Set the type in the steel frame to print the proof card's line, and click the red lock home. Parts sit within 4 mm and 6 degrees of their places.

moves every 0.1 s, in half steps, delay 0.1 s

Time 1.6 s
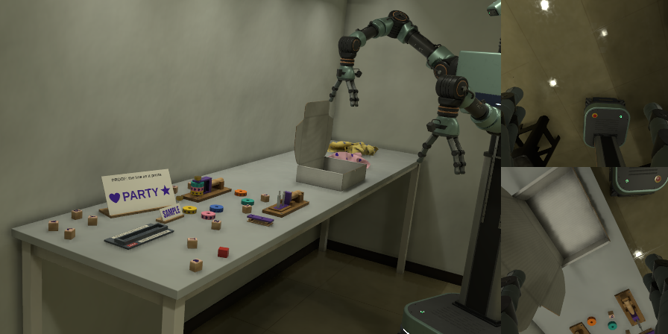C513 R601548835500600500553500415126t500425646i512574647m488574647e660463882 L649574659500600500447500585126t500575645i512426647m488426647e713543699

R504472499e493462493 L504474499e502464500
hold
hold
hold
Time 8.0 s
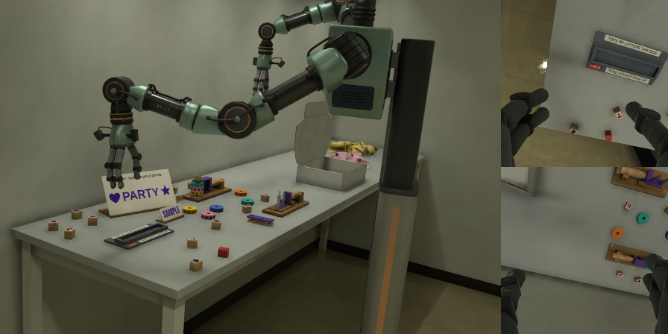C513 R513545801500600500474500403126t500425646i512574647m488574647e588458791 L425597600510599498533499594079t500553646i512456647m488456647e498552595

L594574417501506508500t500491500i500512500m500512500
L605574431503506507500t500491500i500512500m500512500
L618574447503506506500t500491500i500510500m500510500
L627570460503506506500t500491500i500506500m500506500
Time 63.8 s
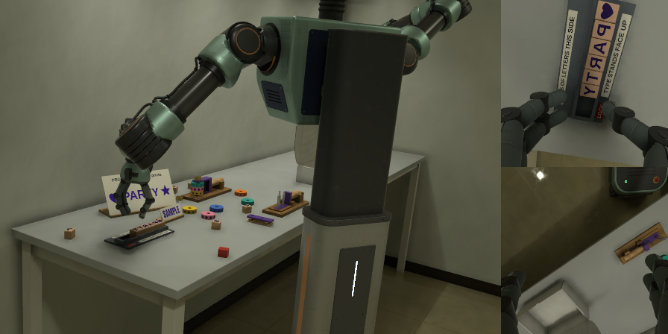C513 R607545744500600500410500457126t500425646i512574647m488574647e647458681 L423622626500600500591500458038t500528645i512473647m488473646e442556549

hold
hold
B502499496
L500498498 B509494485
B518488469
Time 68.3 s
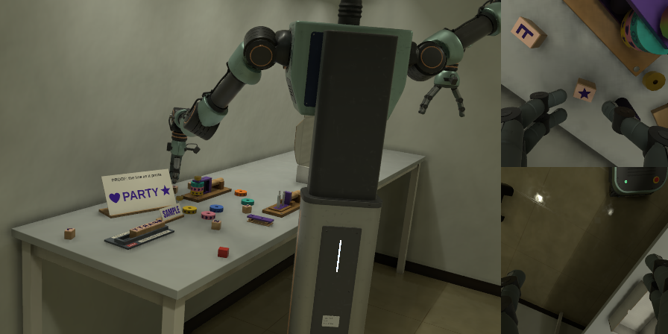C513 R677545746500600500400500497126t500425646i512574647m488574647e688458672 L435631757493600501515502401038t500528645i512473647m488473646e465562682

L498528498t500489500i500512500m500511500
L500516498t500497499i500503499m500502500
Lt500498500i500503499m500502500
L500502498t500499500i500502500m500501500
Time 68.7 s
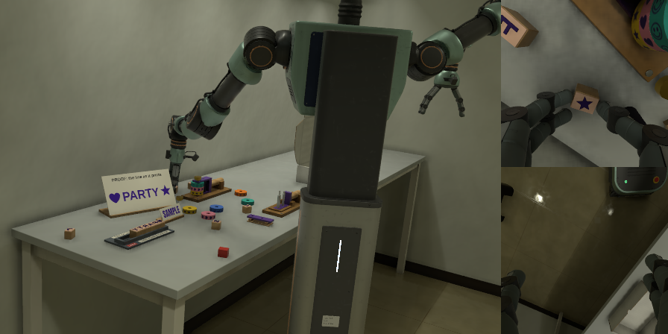C513 R677545747500600500400500497126t500425646i512574647m488574647e688458672 L435637757493600501515502401026t500522645i512479647m488479647e466562683

Lt500494499i500506499m500505499
Lt500491497i500508498m500507498
Lt500489497i500509498m500508498
Lt500491497i500509497
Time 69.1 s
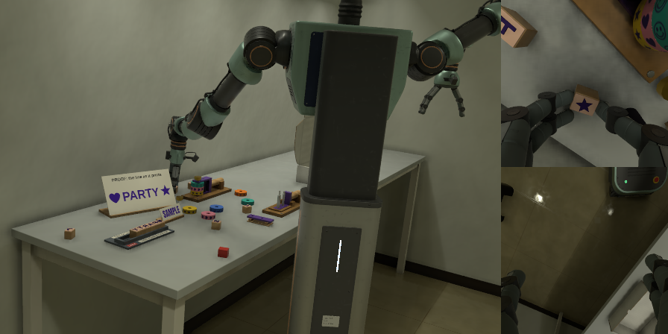C513 R677545746500600500400500497126t500425646i512574647m488574647e688458672 L435637757493600501515502401020t500519645i512481647m488484645e466562683

Li500510497
L499492496i500512496m500502499
L501486496
L502472498t500492498m500501500
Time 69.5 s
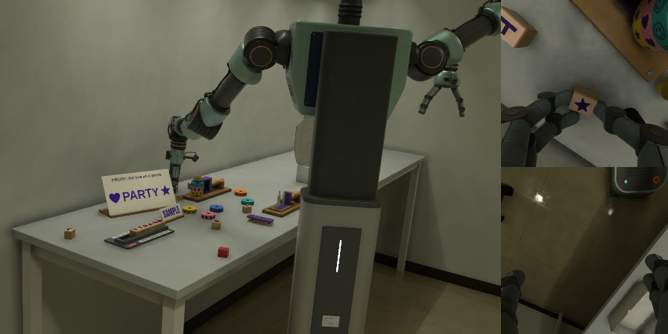C513 R677545747500600500400500497126t500425646i512574647m488574647e688458672 L435636757493600501515502401017t500518645i512480647m488488644e466562682

L502460498
L502454498
L504456497
L503460495500500498500
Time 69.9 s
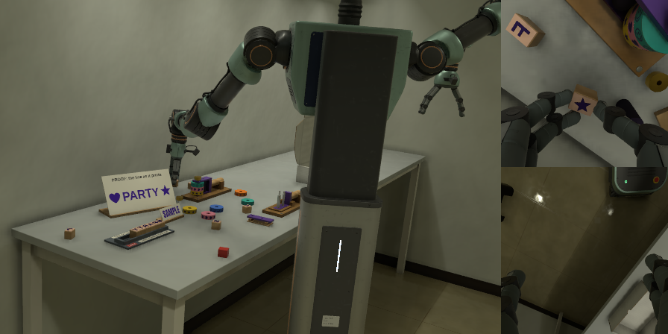C513 R677545746500600500400500497126t500425646i512574647m488574647e688458672 L435629756493600501515502401016t500517645i512480647m488489644e463562680

L506458491
L511438482499498496500
L517412470500500492500
L520400466499500492500
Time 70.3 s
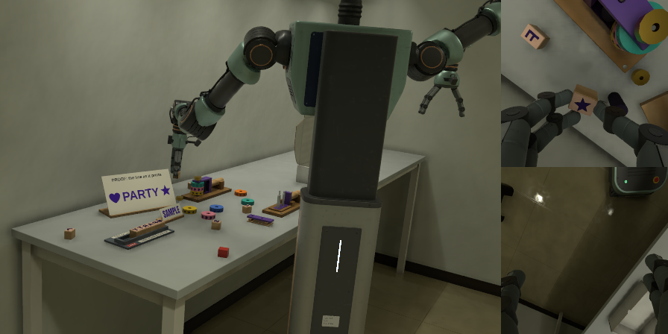C513 R677545747500600500400500497126t500425646i512574647m488574647e688458672 L437617754495600501515502401016t500517645i512480647m488489644e458560675

L518404466499500492500
L514430475499500494500
L508460486
L503484495
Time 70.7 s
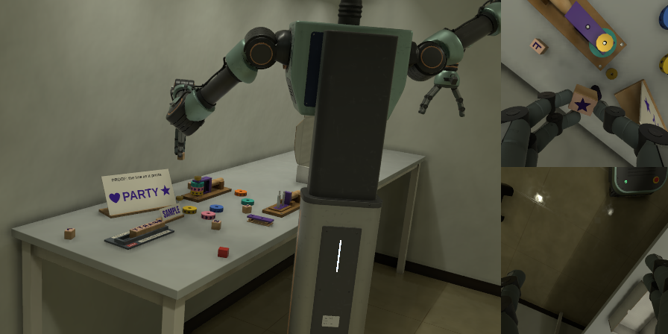C513 R676545746500600500400500497126t500425646i512574647m488574647e688458672 L441600748499600501515501401016t500517645i512480647m488489644e451556670

L500494498500500498500
hold
hold
B499500501
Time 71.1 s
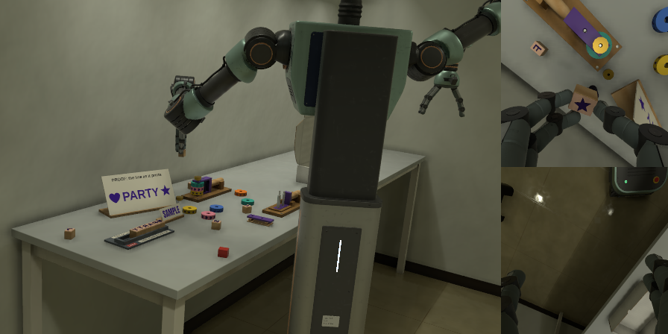C513 R677545747500600500400500497126t500425646i512574647m488574647e688458672 L441599748500600500515500401016t500517645i512480647m488489644e450556670

B495498507
B488496520
B478492535
B469489548
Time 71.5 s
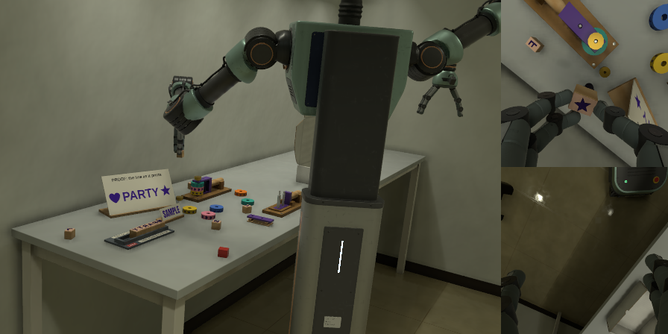C513 R673545748500600500400500493126t500425646i512574647m488574647e688458674 L438599741500600500519500402016t500517645i512480647m488489644e450556659

B462486558
B457484567
B454482571
B452480576
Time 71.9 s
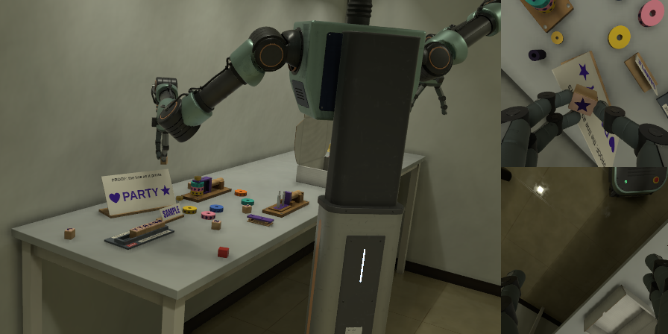C513 R658544748500600500403500476126t500425646i512574647m488574647e685458679 L427599699500600500536500407016t500517645i512480647m488489644e455556620

B454481574
B456482572
B459484566
B464486557
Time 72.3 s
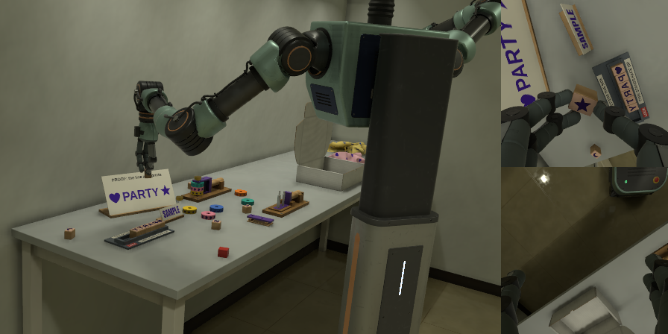C513 R640545747500600500410500455126t500425646i512574647m488574647e680458686 L425599650500600500555500416016t500517645i512480647m488489644e469556579

B472490544
B481493531
B489496518
hold
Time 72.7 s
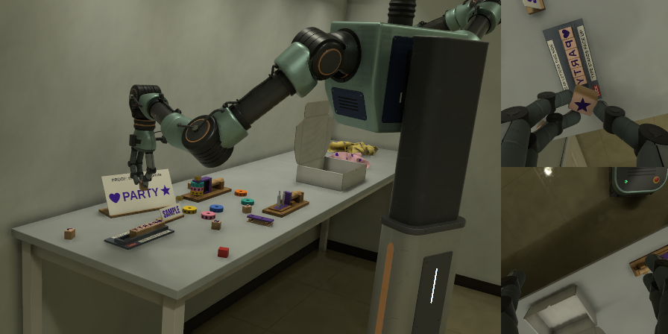C513 R630545744500600500417500445126t500425646i512574647m488574647e678458688 L429599622500600501565501424016t500517645i512480647m488489644e478556561

hold
hold
hold
hold
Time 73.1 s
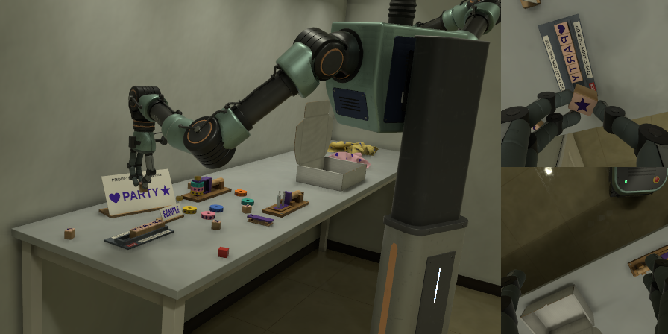C513 R629545745500600500417500445126t500425646i512574647m488574647e678458688 L428599623500600500565500424016t500517645i512480647m488489644e478556561

hold
hold
hold
hold
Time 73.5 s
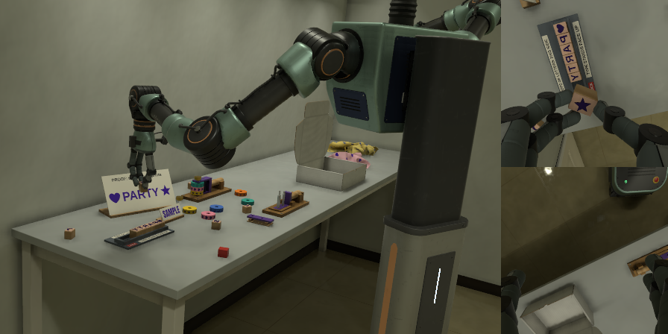C513 R630545745500600500417500445126t500425646i512574647m488574647e679458688 L429599622500600500565500424016t500517645i512480647m488489644e478556561

hold
L499510496498494498500t500493498i500513496
L495528495498484498500
L482556493491462496500
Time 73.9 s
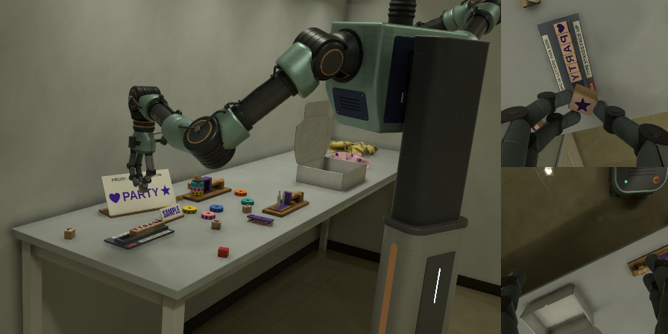C513 R630545745500600500417500445126t500425646i512574647m488574647e679458688 L429601622501600499567499426016t500518645i512480647m488489644e479557562

L472578491486444492500
L468590492482438493500
L470586489483440495500
L480564492486456499500
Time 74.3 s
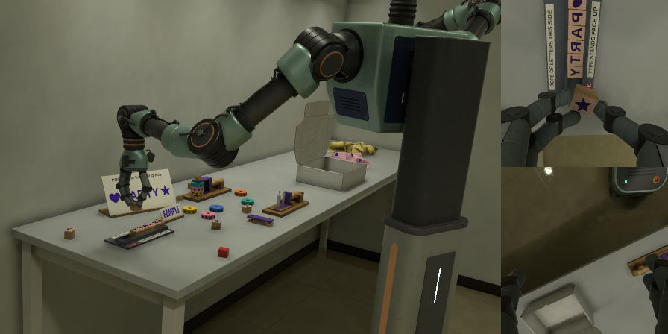C513 R630545745500600500417500445126t500425646i512574647m488574647e678458688 L423617620508599490590489457016t500518645i512480647m488489644e479557576

L490542492490474502500
L497518494496488503500
L499504496
hold
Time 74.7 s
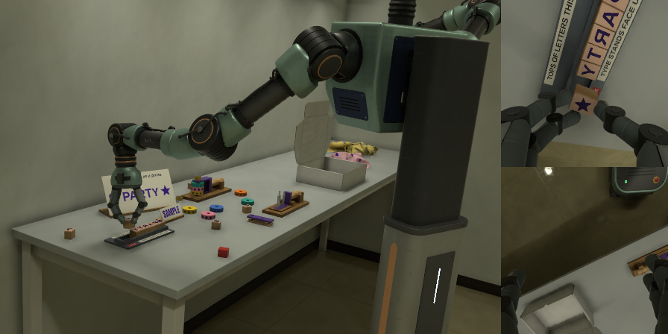C513 R630545745500600500417500445126t500425646i512574647m488574647e679458688 L421626619510599486596487475016t500518645i512480647m488489644e479556581

hold
L502506500500500498500
L502514502
L502520502500500498500
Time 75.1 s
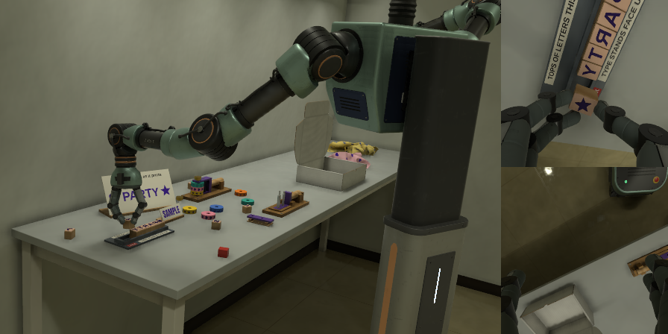C513 R630545745500600500417500445126t500425646i512574647m488574647e679458688 L421627619511598486596486475016t500518645i512480647m488489644e479556583

L502522498
L502518498
L502516498
L498510500
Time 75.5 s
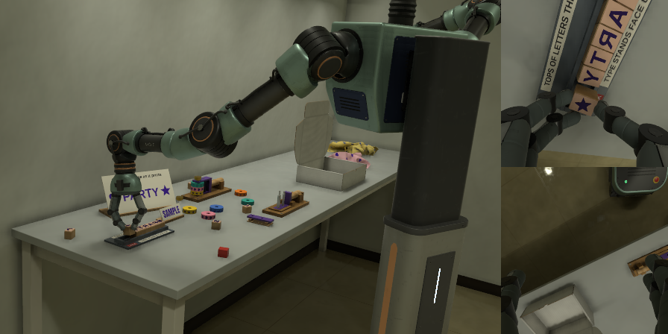C513 R630545745500600500417500445126t500425646i512574647m488574647e679458688 L421631619512598486596485475016t500518645i512480647m488489644e479555585

L496506501503500504500
L502506500508500513500
L510510498512500520500
L512508500514500522500
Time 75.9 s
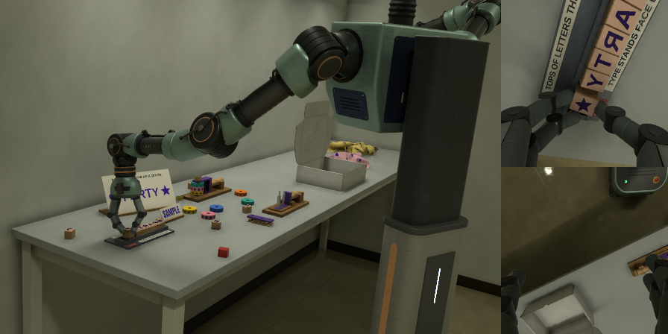C513 R630545745500600500417500445126t500425646i512574647m488574647e679458688 L421633620506599489596491475017t500519646i512481647m488489644e482559579

L512504500514500518500
L508502500508500511500
hold
hold
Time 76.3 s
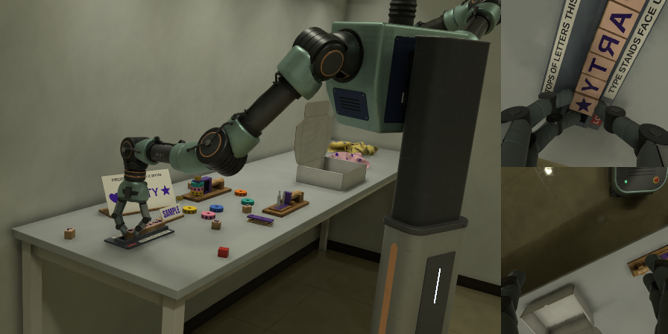C513 R630545745500600500417500445126t500425646i512574647m488574647e679458688 L422635620495600496597504475017t500518646i512481647m488489644e485563572

hold
hold
Lt500494498i500509497
L502500498t500498499i500503499
Lt500501500i500499500m500499500
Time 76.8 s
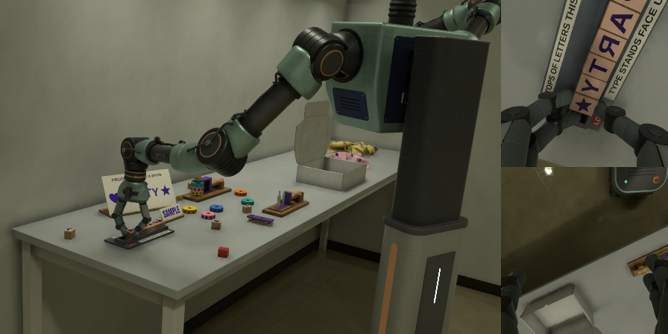C513 R630545745500600500417500445126t500425646i512574647m488574647e679458688 L422635620495600496597503475017t500519646i512480647m488489644e485563572

L502498500t500502500i500498500m500498500
L502494500t500503500i500497500m500496500
L502488498t500504500i500496500m500495500
L502478498t500508500i500493500m500487502
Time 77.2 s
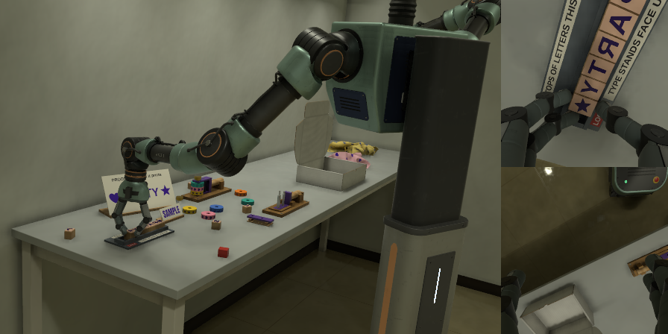C513 R630545745500600500417500445126t500425646i512574647m488574647e679458688 L422634620496600496597503475024t500522646i512477647m488485644e485563571

L504464497i500496500m500487502
L517442493500496500500t500504500m500490502
L541430488500492500500m500496501
L572446482502488500500i500500499
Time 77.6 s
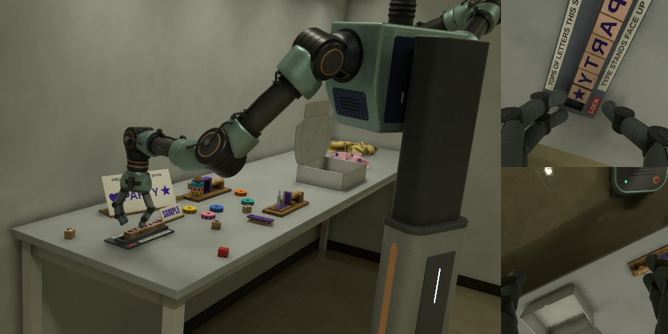C513 R630545745500600500417500445126t500425646i512574647m488574647e679458688 L426623620495600496597504478038t500528646i512473647m488474647e485563565

L602474479504486497500
L617492474504484497500
L621498473502484498500
L623500475501484496500
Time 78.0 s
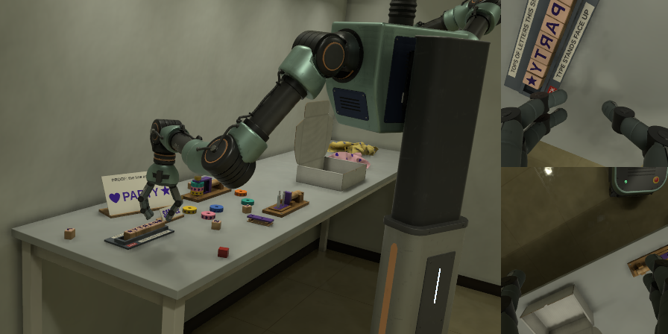C513 R630545745500600500417500445126t500425646i512574647m488574647e679458688 L449620615496600498599504488038t500528646i512473646m488473647e492564547

L625502474503484495500
L622502475503484495500
L621504473503482495500
L608512478502484498500
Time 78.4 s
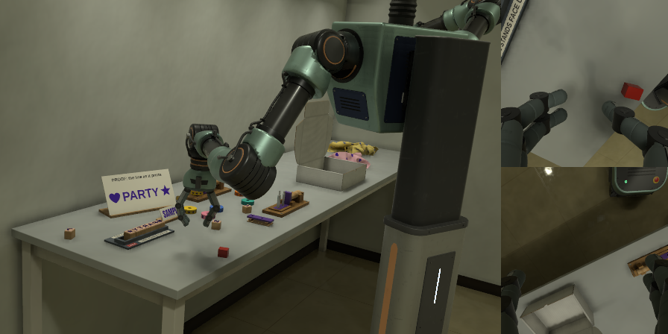C513 R630545745500600500417500445126t500425646i512574647m488574647e678458688 L475620610498600500600502501038t500528646i512473646m488473647e504566535

L594522480502486498500
L561522487502490498500
L529516493
L511510496500498498500
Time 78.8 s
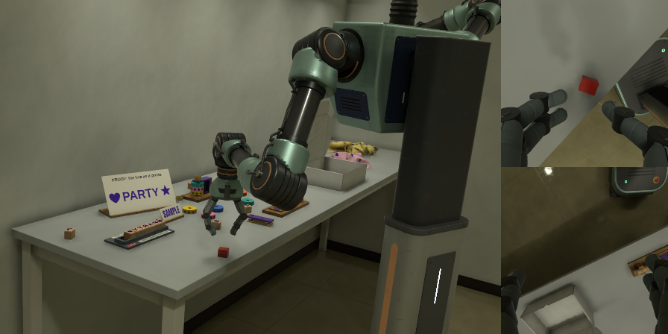C513 R630545745500600500417500445126t500425646i512574647m488574647e678458688 L490624607499600500600501508038t500528646i512473646m488473647e519570533

hold
hold
L500498498
hold
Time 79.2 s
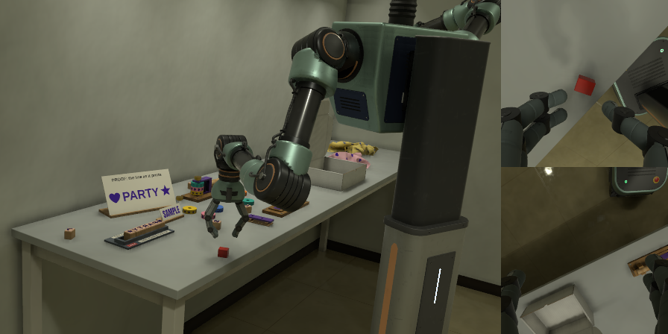C513 R630545745500600500417500445126t500425646i512574647m488574647e678458688 L490625607500600500600500509038t500528646i512473646m488473647e519570533

L500504500
L498512500
L498526500
L500538498
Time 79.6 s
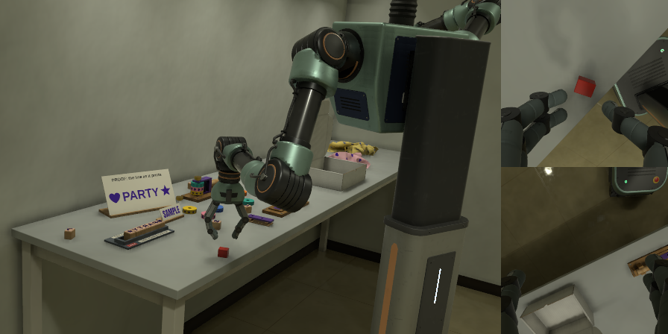C513 R630545745500600500417500445126t500425646i512574647m488574647e678458688 L490628607500600500600500509038t500528646i512473646m488473647e521571534

L500544498
L500542498t500495500i500504501m500505500
L500530498t500489500i500511501m500511500
L500516498t500496499i500502500m500503500
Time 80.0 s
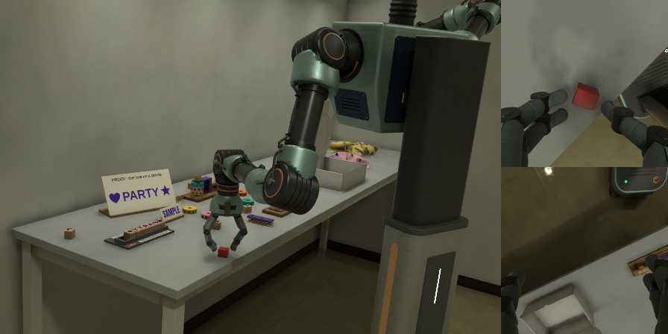C513 R630545745500600500417500445126t500425646i512574647m488574647e678458688 L490637607500600500600500508030t500524646i512476647m488477647e525573536

L500506498t500497500i500503500m500503500
Lt500498499i500503499m500501499
Lt500493499i500507499m500505499
Lt500490497i500509498m500508498
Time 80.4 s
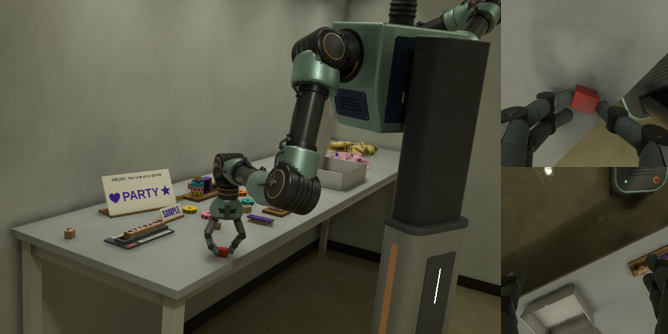C513 R630545745500600500417500445126t500425646i512574647m488574647e678458688 L490638607500600500600500508022t500520645i512480647m488481646e525573536

Lt500489496i500509497m500508498
Lt500491497i500510497
L500498498i500512496m500504499
L500486498
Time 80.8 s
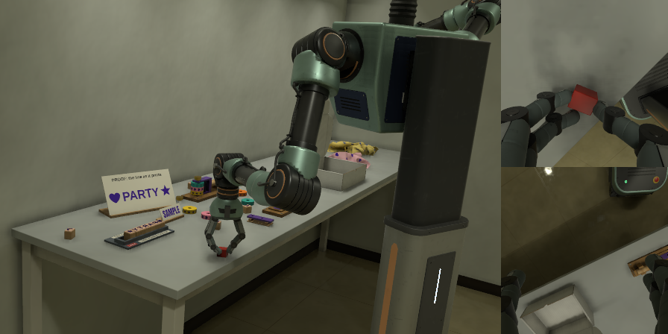C513 R630545745500600500417500445126t500425646i512574647m488574647e678458688 L490638607500600500600500508016t500517645i512479647m488489644e525573536

L500468498
L494440499
L482422499500502500500
L450434503498508498500
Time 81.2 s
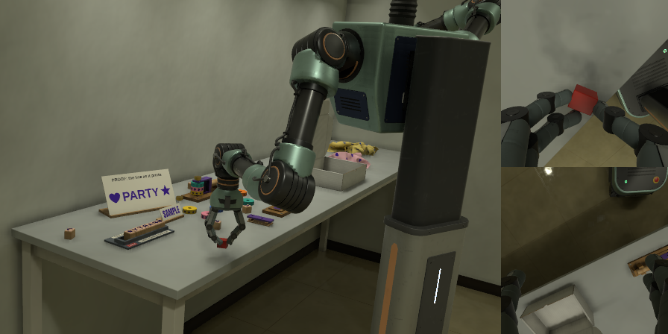C513 R630545745500600500417500445126t500425646i512574647m488574647e678458688 L488627607500600500600500508015t500517645i512479647m488490644e518570533

L416458508497512494500
L382482510497514493500
L362494512495516493500
L356498513495518493500
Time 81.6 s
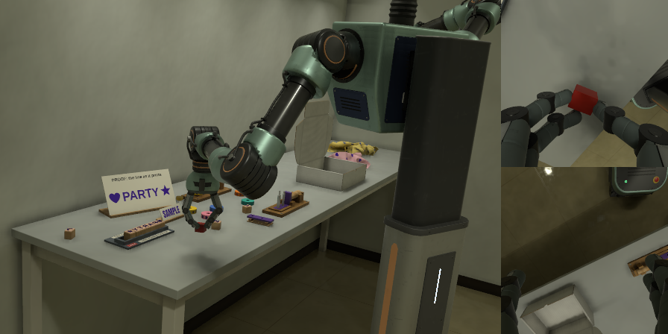C513 R630545745500600500417500445126t500425646i512574647m488574647e678458688 L465621609504600497600496498015t500517645i512479647m488490644e497564539

L356498513497518493500
L364498511497516493500
L374500509497514494500
L388508509497514496500
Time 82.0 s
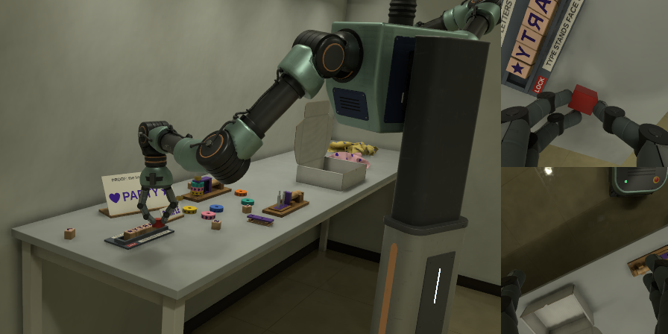C513 R630545745500600500417500445126t500425646i512574647m488574647e679458688 L436621612510599493598489487015t500517645i512479647m488490644e484561558

L408516507497512496500
L426520508497512496500
L448518504
L472516501500506502500
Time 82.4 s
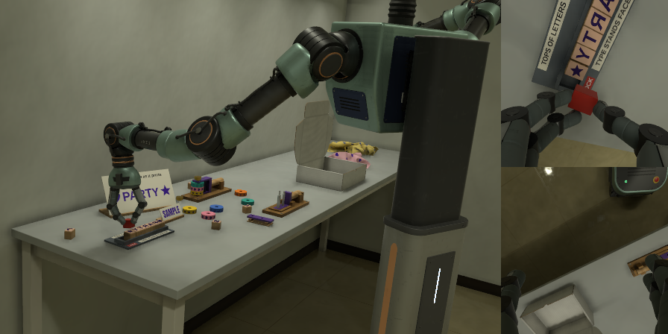C513 R630545745500600500417500445126t500425646i512574647m488574647e679458688 L419625614513599491597485480015t500517645i512479647m488490644e477555575

L489508498500504502500
L498502498
hold
hold
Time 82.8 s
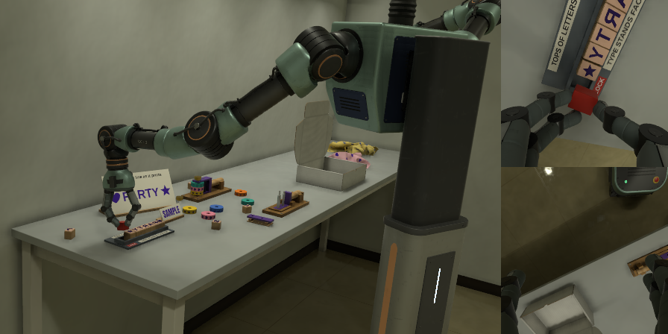C513 R630545745500600500417500445126t500425646i512574647m488574647e679458688 L418626614513599491596486478015t500517645i512479647m488490644e477554577

L504504501
L506512501500498500500
L506518501
L505520505
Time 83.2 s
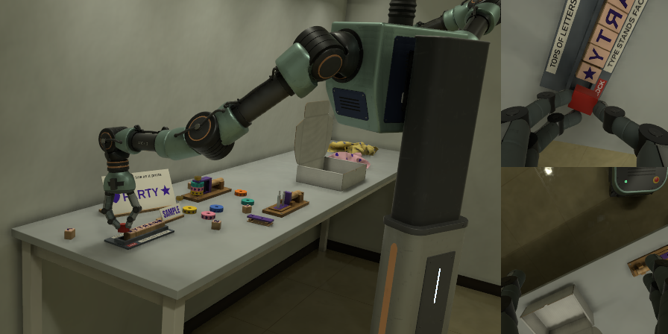C513 R630545745500600500417500445126t500425646i512574647m488574647e679458688 L418629614513599491597486479015t500517645i512479647m488490644e477555578

L505516505
L505512503
L504510501
L502508500
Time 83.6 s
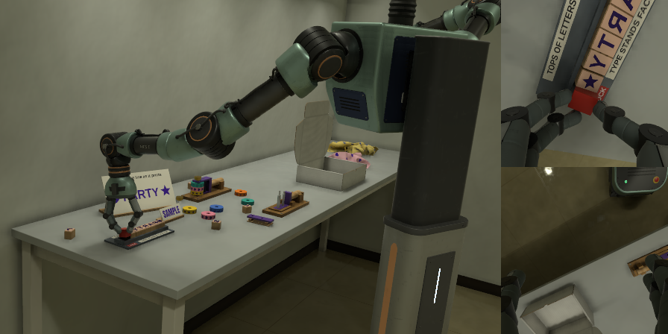C513 R630545745500600500417500445126t500425646i512574647m488574647e679458688 L419632615513599491597486479015t500517645i512479647m488490644e478555580

L498506500
L496506501501500504500
L500506498507500513500
L505506493512500520500
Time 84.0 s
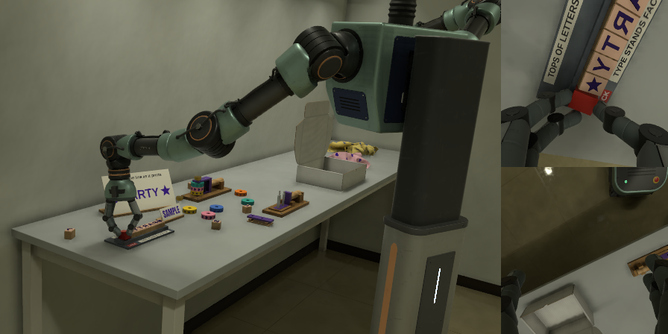C513 R630545745500600500417500445126t500425646i512574647m488574647e679458688 L418634616509599493597490478016t500518645i512480647m488490644e479556579

L509504492514500522500
L507504495514500518500
L506502497508500511500
hold
